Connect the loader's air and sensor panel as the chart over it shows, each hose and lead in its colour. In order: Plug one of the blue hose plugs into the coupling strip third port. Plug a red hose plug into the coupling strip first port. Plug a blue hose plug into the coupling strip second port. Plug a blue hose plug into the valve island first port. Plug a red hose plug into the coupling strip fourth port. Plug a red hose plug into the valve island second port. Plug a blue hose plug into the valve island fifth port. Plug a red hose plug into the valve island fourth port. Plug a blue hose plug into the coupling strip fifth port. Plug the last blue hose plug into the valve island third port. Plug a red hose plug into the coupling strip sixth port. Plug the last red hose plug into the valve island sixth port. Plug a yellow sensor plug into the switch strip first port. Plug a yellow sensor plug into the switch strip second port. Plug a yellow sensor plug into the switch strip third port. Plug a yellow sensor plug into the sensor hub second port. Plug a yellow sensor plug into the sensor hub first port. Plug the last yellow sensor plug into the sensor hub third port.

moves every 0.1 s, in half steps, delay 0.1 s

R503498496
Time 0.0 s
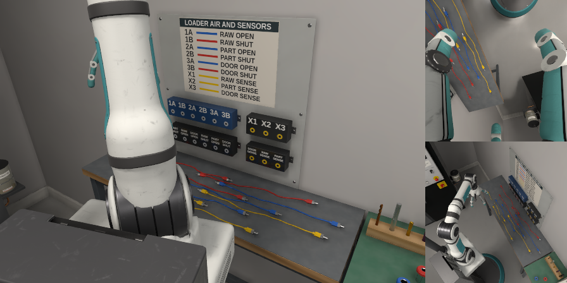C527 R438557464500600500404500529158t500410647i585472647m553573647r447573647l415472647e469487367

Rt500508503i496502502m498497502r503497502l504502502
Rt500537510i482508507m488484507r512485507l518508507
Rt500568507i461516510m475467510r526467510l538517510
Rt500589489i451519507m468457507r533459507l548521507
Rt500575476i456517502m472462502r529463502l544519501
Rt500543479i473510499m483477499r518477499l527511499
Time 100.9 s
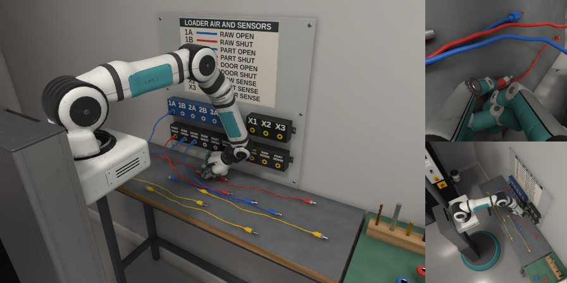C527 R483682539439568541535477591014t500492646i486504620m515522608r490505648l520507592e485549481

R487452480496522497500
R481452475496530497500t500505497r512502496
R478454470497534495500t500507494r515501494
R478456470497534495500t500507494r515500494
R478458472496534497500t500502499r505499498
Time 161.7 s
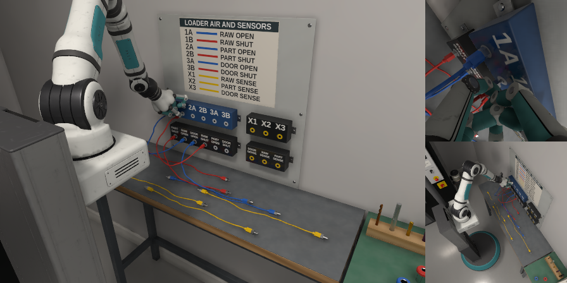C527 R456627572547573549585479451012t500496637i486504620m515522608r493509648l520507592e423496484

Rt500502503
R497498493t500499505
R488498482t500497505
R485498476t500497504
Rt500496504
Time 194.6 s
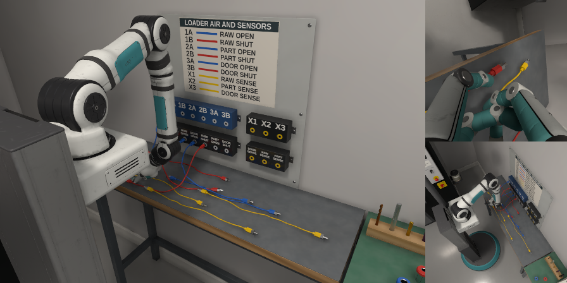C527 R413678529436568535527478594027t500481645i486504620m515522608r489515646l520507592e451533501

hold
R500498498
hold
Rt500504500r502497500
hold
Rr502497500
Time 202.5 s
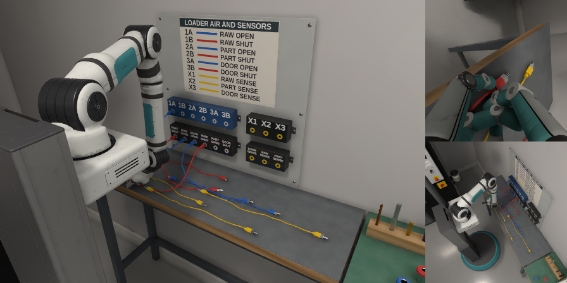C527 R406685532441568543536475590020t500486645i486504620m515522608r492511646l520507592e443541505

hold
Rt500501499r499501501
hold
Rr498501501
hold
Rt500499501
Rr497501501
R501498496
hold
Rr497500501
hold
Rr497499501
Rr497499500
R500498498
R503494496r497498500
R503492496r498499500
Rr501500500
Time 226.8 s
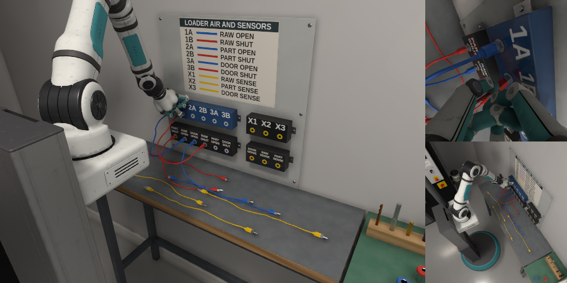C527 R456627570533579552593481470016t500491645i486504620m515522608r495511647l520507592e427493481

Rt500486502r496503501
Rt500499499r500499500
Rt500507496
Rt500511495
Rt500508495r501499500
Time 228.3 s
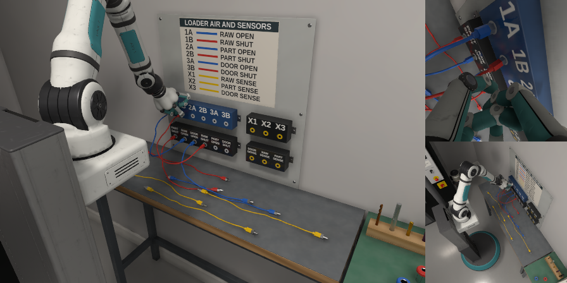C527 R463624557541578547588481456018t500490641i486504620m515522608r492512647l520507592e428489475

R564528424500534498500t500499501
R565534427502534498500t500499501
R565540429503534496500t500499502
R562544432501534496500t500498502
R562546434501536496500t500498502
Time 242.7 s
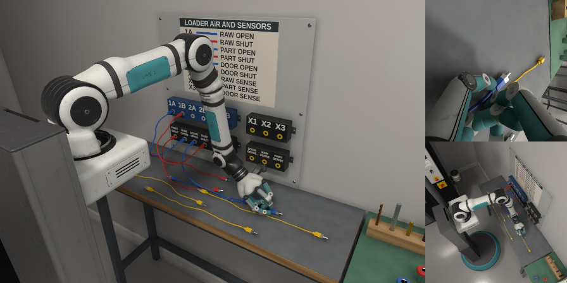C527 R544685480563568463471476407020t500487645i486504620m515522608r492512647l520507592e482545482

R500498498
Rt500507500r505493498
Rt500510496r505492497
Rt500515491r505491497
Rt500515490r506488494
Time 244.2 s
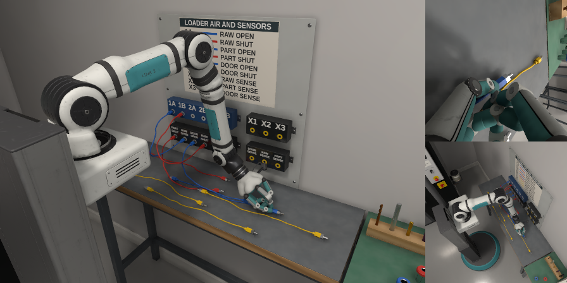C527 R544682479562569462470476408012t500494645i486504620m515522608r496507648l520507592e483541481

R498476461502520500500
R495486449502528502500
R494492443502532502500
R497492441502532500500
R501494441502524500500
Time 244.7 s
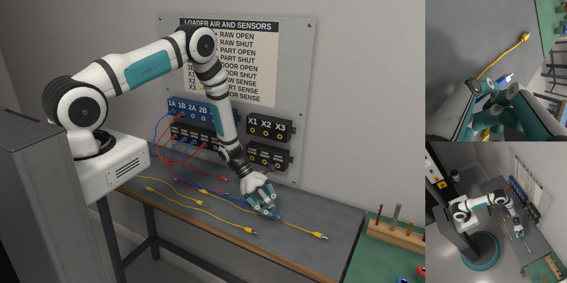C527 R543678465550570449448478418012t500494645i486504620m515522608r496507648l520507592e486537476

R506496442502516502500
R513498441500512502500
R516500444500508500500
R513500455500504498500
R509500467500504500500
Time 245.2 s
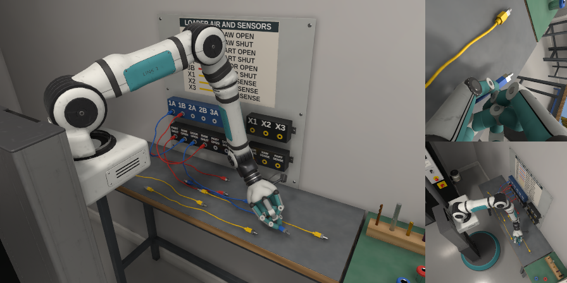C527 R546678450544571445439478423012t500494645i486504620m515522608r496507648l520507592e491537468

R505498482500502500500
R499498494
hold
hold
hold
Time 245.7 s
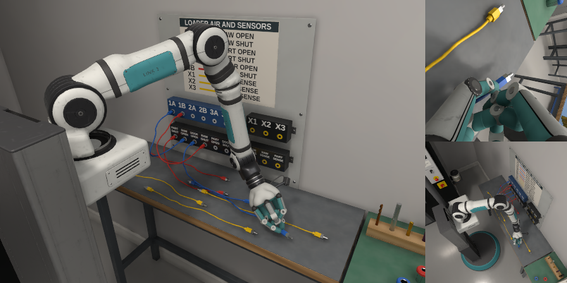C527 R547678448544571445439478424012t500494645i486504620m515522608r496507648l520507592e492537466

R502508500498494498500
R506516501496486497500
R506522503496484497500
R506522503498484498500
R502518500498490498500
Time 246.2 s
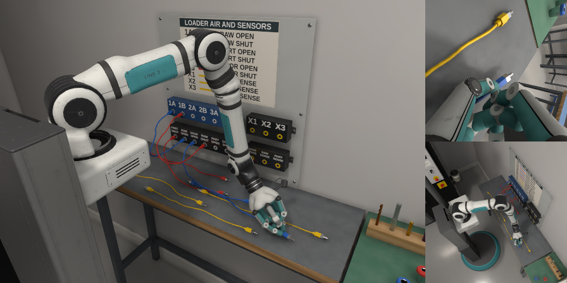C527 R548683449551569448447477418012t500494645i486504620m515522608r496507648l520507592e493541467

R500510500
R498504500
hold
hold
hold
Rt500487501r495506501
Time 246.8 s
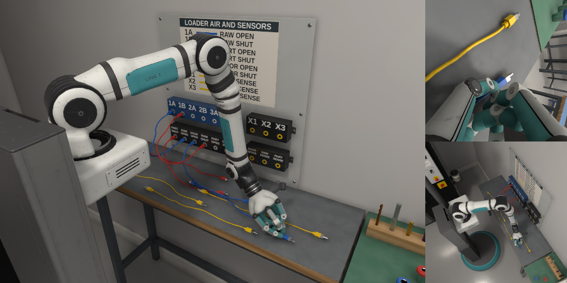C527 R548684449552568448448477418012t500494645i486504620m515522608r496507648l520507592e493543468

Rt500486502
Rt500485502r496507501
Rt500497499r497505500
Rt500504499r499502499
Rt500507499
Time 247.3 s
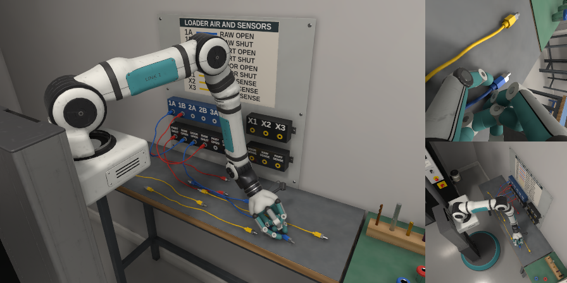C527 R548684449552568448448477418026t500480645i486504620m515522608r491513647l520507592e493543468

hold
Rt500502500
hold
hold
R498492500
R496482501
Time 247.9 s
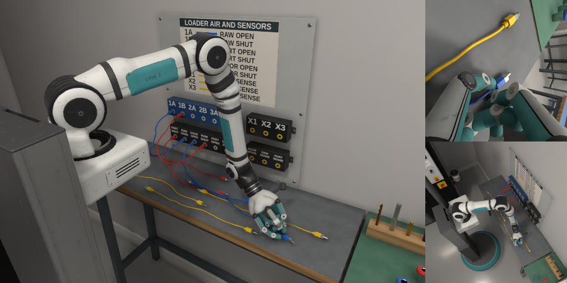C527 R548684449552568448448477418022t500486645i486504620m515522608r491514647l520507592e493542468

R488474512500498500500
R478470527500494500500
R460472549500490500500
R447476569500486500500
R442480578500484500500
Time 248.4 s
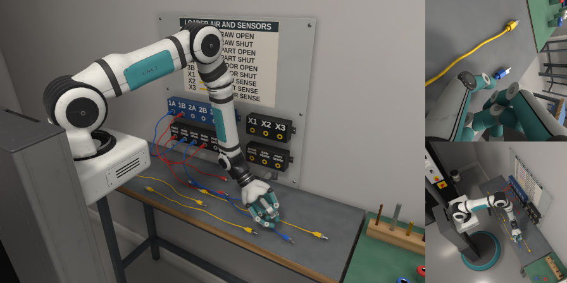C527 R539676462556568454456477413022t500486645i486504620m515522608r491514647l520507592e486535475

R442482580500484500500
R440490576500486500500
R443496574500486500500
R445502573500486500500
R447508571502486500500
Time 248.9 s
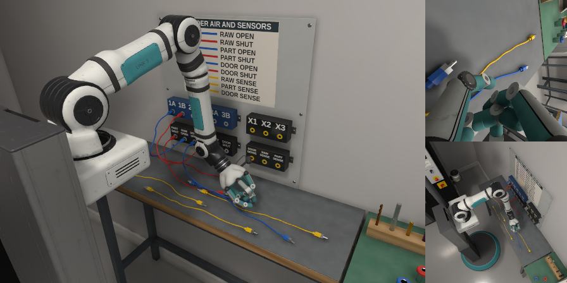C527 R524675482562568461467477408022t500486645i486504620m515522608r491514647l520507592e471533489

R447510569502486500500
R450510565500486500500
R460508551500490502500
R475504533500492502500
R489500517
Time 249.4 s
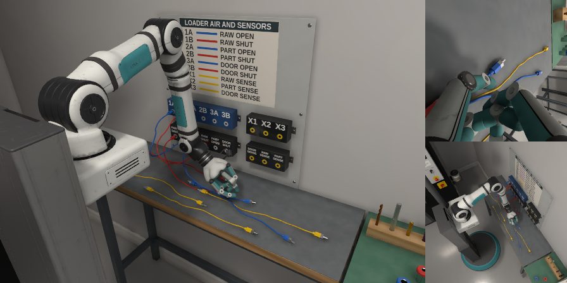C527 R512677498566568468478477405022t500486645i486504620m515522608r491514647l520507592e460536497

hold
R500498498502500500500
hold
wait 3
R503500496
hold
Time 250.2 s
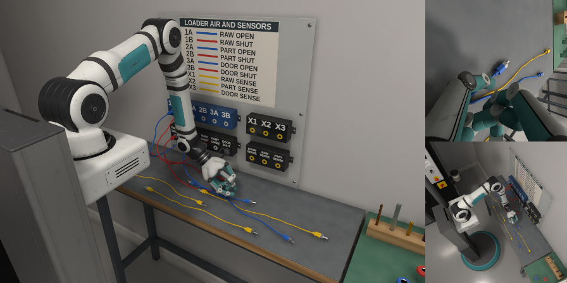C527 R512677499566568469478477405022t500486645i486504620m515522608r491514647l520507592e460536497

hold
hold
Rr501498500
hold
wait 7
R511506492500498500500
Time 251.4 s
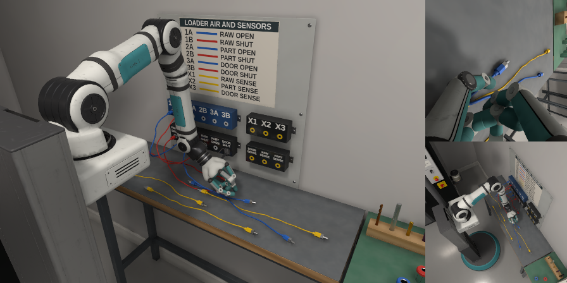C527 R512678499566568469478477405021t500486645i486504620m515522608r492512647l520507592e460536497

R524514487498494502500
R531522482498492502500
R533524479498492502500
R527522484498494500500
R518518490
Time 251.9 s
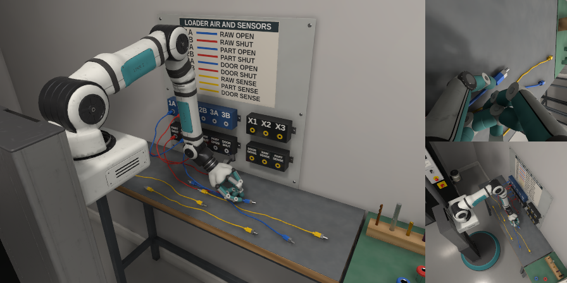C527 R520684495567568471485475404021t500486645i486504620m515522608r492512647l520507592e466541495

R509510493
R505504495
R503500496
hold
hold
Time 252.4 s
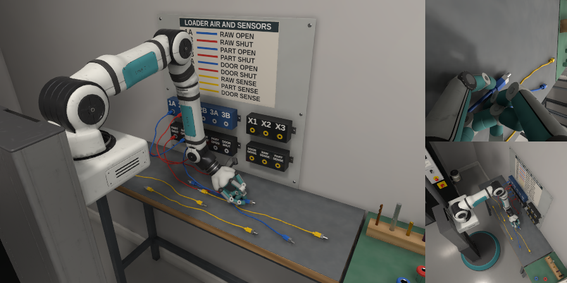C527 R522685495567568471485475404021t500486645i486504620m515522608r492512647l520507592e467543495

hold
Rt500507500r505493498
Rt500509500
hold
Rt500510496r504493497
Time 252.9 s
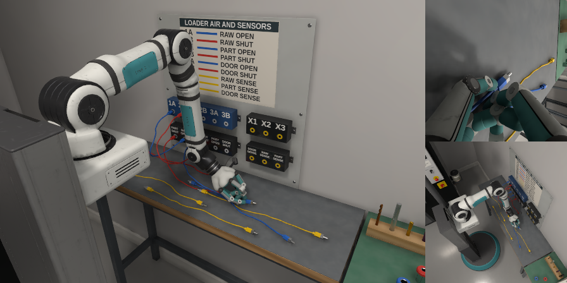C527 R521685495568568471485475404016t500490647i486504620m515522608r495510647l520507592e467543495

Rt500515491r505489495
Rt500515490r505487494
Rr505485492
Rt500510493r505482490
Rt500507494r504481490
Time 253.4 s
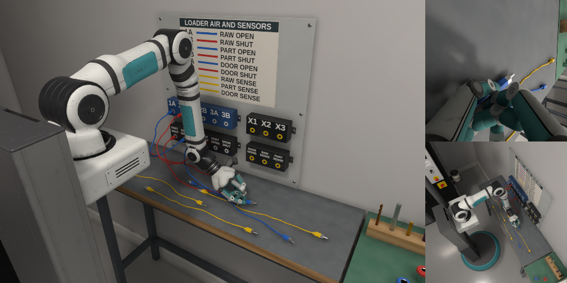C527 R521685495568568471485475404012t500496644i486504620m515522608r494510649l520507592e467543495

hold
hold
hold
Rt500499500r502492496
Rt500486503r495507501
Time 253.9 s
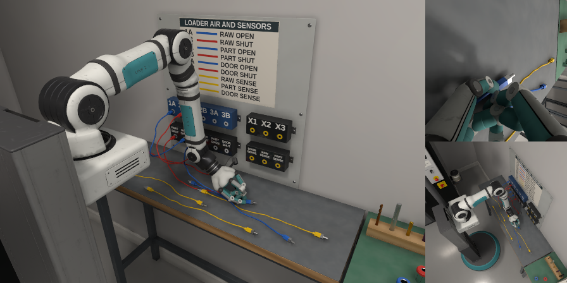C527 R521685495568568471485475404013t500493645i486504620m515522608r494508648l520507592e467543495

Rt500486503
Rt500486503r495507501
Rt500492501r497504500
Rt500493500r499501499
Rt500495499r501498499
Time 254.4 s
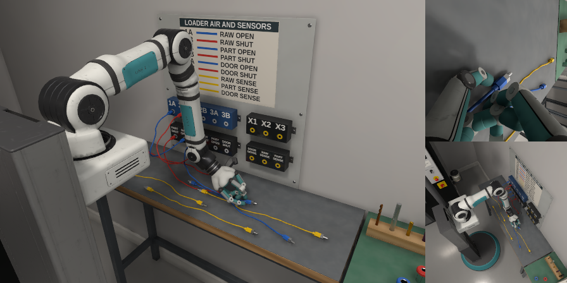C527 R521685495568568471485475404028t500479646i486504620m515522608r490514648l520507592e467543495

Rt500497500r502497500
Rt500498500r502497500
Rt500497500
hold
Rt500497500
hold
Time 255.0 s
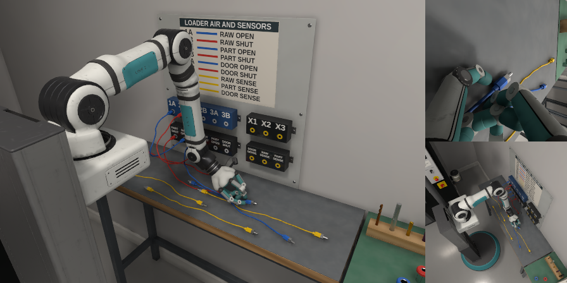C527 R521685495568568471485475404027t500476644i486504620m515522608r492511647l520507592e467543495

R500494498t500497500
R500488498
R494484501
R488484502
R490488501
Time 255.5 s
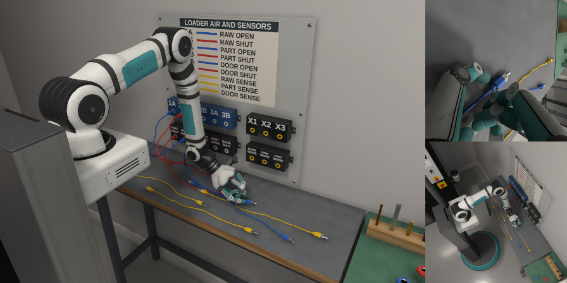C527 R520683495568568471485475404029t500473644i486504620m515522608r492511647l520507592e466540495

Rr499500499
hold
hold
Rt500470506r497504500
Rt500468507
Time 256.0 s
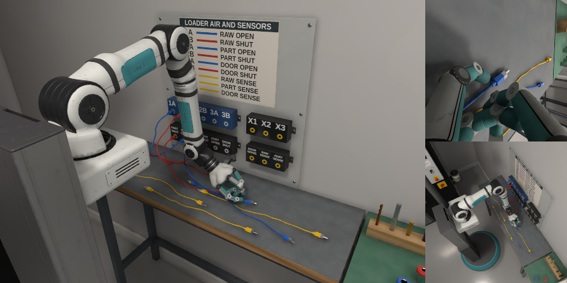C527 R520682496568568471485475404041t500457649i486504620m515522608r491512646l520507592e466540495

Rt500469504
Rt500474498
Rt500479497
Rt500484496
Rt500485495
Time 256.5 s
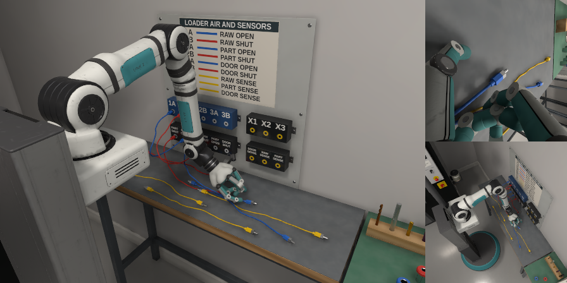C527 R520681496568568472484476404062t500429648i486504620m515522608r489515647l520507592e466539495

Rt500479493
Rt500467489
Rt500473492
Rt500495500
Rt500513509
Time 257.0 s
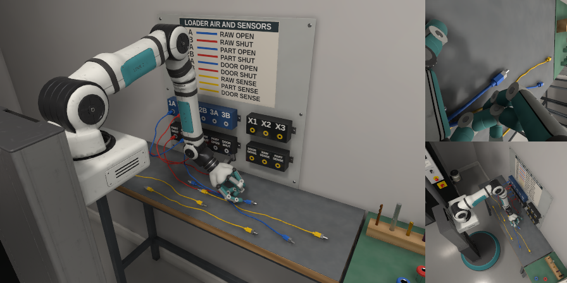C527 R520681496568568472484476404082t500398639i486504620m515522608r489515647l520507592e466539495

Rt500521510r503497500
Rt500534509
Rt500536508
Rt500536503
Rt500536498
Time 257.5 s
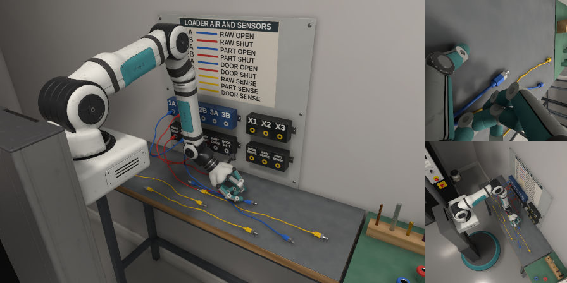C527 R520681496568568473485477404051t500440652i486504620m515522608r492512647l520507592e466539495

R501502496496500501500t500536493
Rt500527494
Rt500519497
Rt500512500
Rt500506501
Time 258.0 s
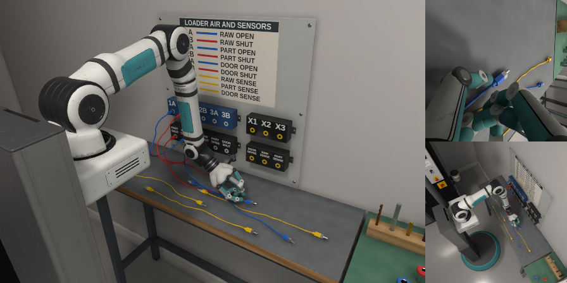C527 R520682496567568471485475404023t500482646i486504620m515522608r492512647l520507592e466540495

Rt500502500
Rt500501499
Rt500501499
R501500496t500501499
R505502495500508500500
R511506492500518500500
R513510492500516500500
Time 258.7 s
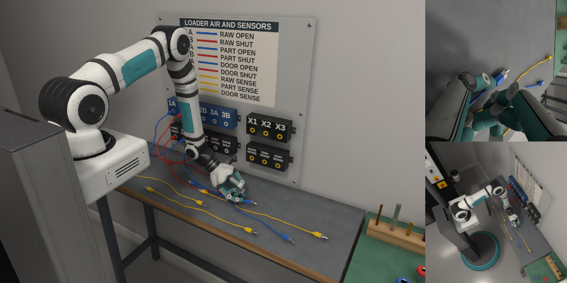C527 R521683495565568467478475406021t500486645i486504620m515522608r492512647l520507592e466541495

R511512492
R507510493500502500500
R505506495
hold
hold
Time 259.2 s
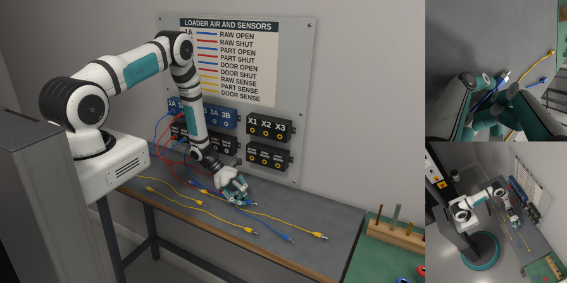C527 R523685494564568464475474407021t500486645i486504620m515522608r492512647l520507592e468544494

hold
Rt500508500r505493499
hold
Rt500506500
Rt500510497r505491496
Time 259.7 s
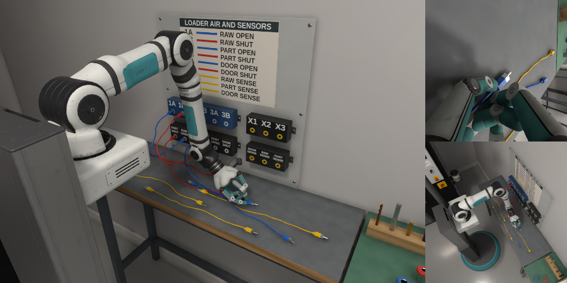C527 R523685494564568464475474407015t500491646i486504620m515522608r495509648l520507592e468544494

Rt500515492r506488493
Rt500516489r507485491
Rt500512492r506483490
Rt500509494r505483490
Rt500506495r504482490
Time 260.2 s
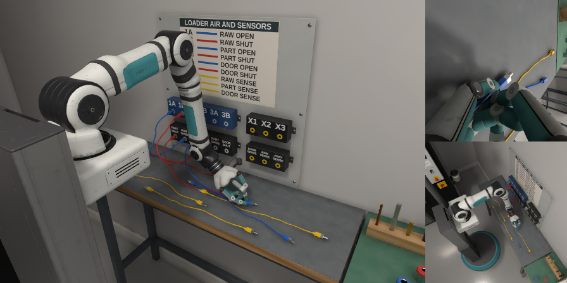C527 R523685494564568464475474407013t500494646i486504620m515522608r495510648l520507592e468544494

hold
hold
R502490498
R501480496
R491464493502494502500
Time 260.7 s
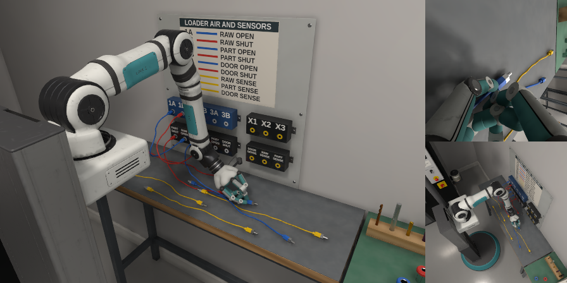C527 R523683494564568464475474407014t500492646i486504620m515522608r493507648l520507592e468542494

R483452489504488503500
R472442484503478505500
R460440480503470507500
R455438477505466507500
R453438477505464507500
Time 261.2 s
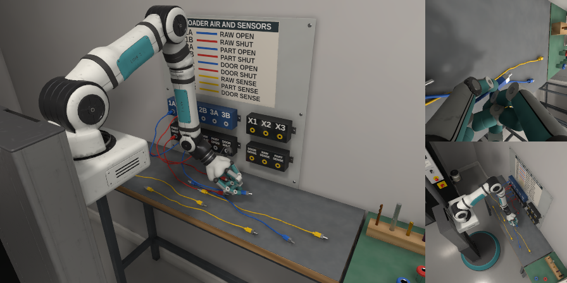C527 R514668490567572482499477403014t500492646i486504620m515522608r493507648l520507592e464522489

R454440485503464508500
R454442495503464508500
R456444514501464506500
R457446530499464506500
R458448540499464506500
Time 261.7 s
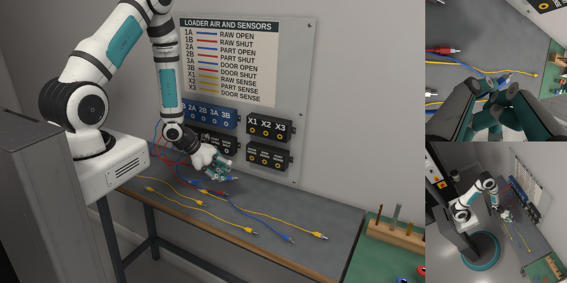C527 R501652493564577507534480408014t500492646i486504620m515522608r493507648l520507592e456503480

R457448542499464506500
R459448543499462506500
R459446545499462508500
R459448545499464508500
R463448547499464506500
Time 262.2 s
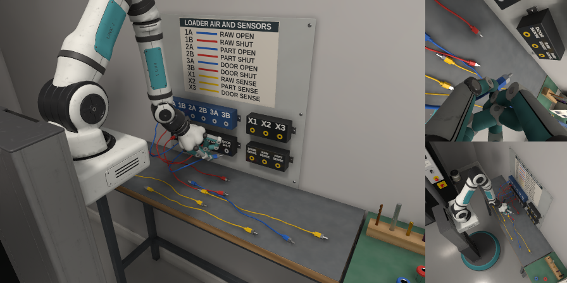C527 R488637508552581528568482429014t500492646i486504620m515522608r493507648l520507592e444488469

R470452556500462502500
R477454563500462500500
R486458571502464500500
R495462576504464499500
R503474573504470499500
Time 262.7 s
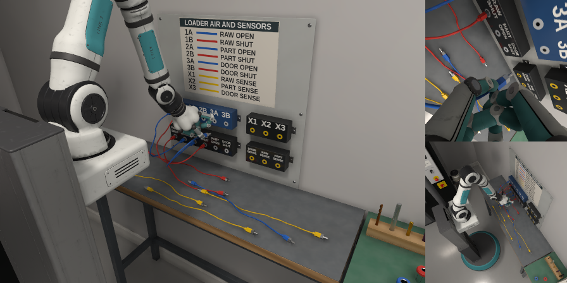C527 R482626526541580544586481453014t500492646i486504620m515522608r493507648l520507592e439483462

R510486568502476498500
R518500557502486498500
R522510544502494500500
R518510529
R514506516
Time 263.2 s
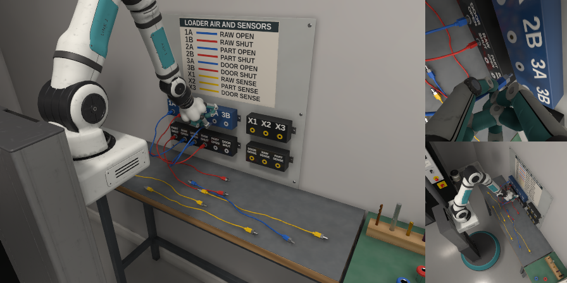C527 R486627541536580549591481464014t500492646i486504620m515522608r493507648l520507592e442487467

hold
R502500498
hold
hold
R506496499507492495500
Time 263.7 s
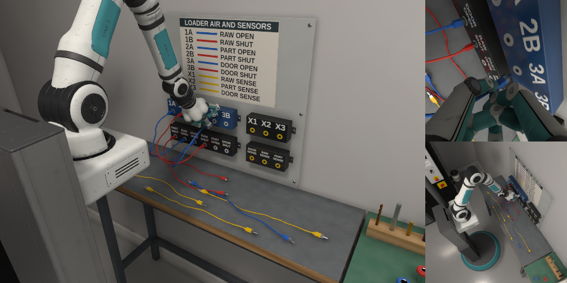C527 R487627542536579549591481464014t500492646i486504620m515522608r493507648l520507592e443488468

R510496501514484490500
R506498501511488494500
R504498503
hold
R502498500
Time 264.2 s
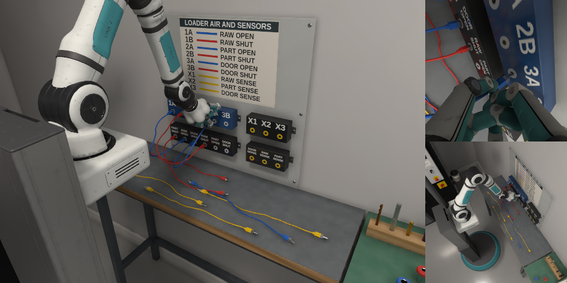C527 R489627543535574557593479470014t500492646i486504620m515522608r493507648l520507592e445489469

R504498501
R504498501
R502498500
hold
hold
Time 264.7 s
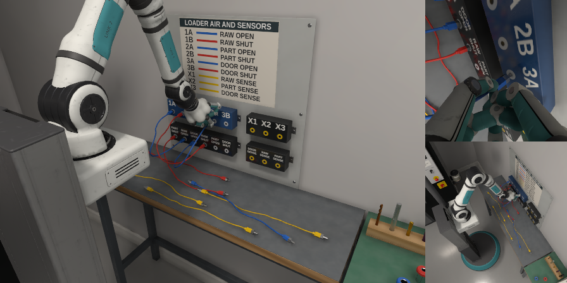C527 R489627544535574557593479470014t500491646i486504620m515522608r493507648l520507592e445489469

hold
R507498505
R514496514
R517496519
R517498521
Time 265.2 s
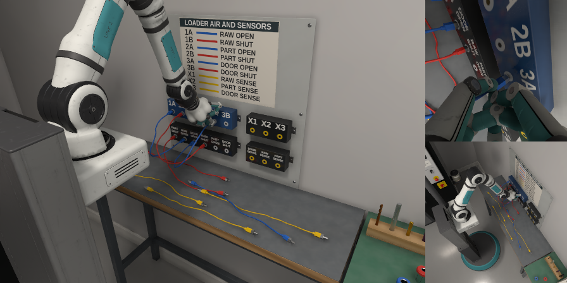C527 R490627546535575557593479470015t500490647i486504620m515522608r491505647l520507592e446490470

R517496519t500509495r509500496
R517496519t500515490r513501495
Rt500518488r515501494
R512498512t500519487r517497491
R508494503t500520486r518494491
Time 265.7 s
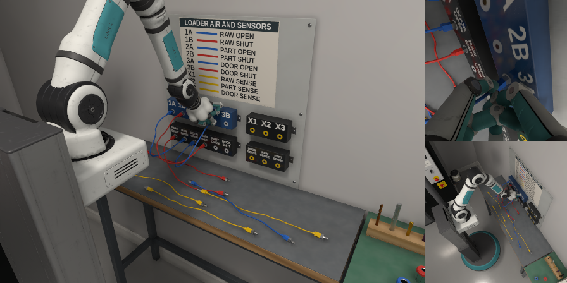C527 R491627547535575556593480470014t500493645i486504620m515522608r493510647l520507592e446490470

R505494497t500518488r517495493
R505494497
hold
hold
R506494501t500492503r494502500
Rt500486503r490502500
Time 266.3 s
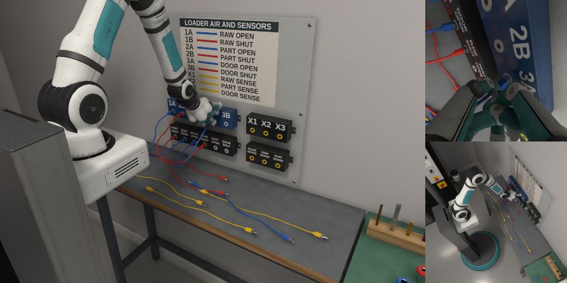C527 R491627546535575557593479470014t500494645i486504620m515522608r495511648l520507592e446490470

Rt500486503r488501500
Rt500485502r495501500
Rt500496499r503500499
Rt500505497r506500499
Rt500511495
